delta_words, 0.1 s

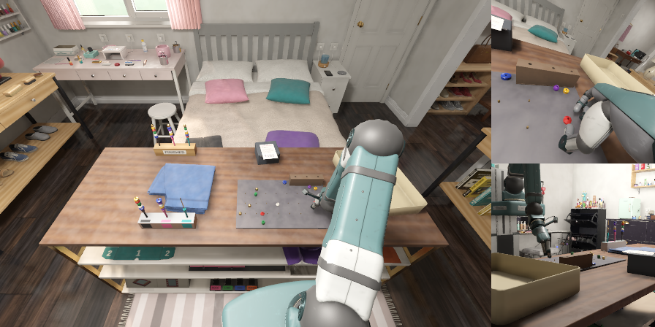R 318 827 562, -20 96 17, 65 0 76, 16, tips 17 25 106, 17 69 108, 6 43 74. Base. Head -8 47. Camera 1680, 0 72 70, 100 0 0

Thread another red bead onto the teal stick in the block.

R right 11 down 3 cw 1t500500500i500500500m500500500 B500500500
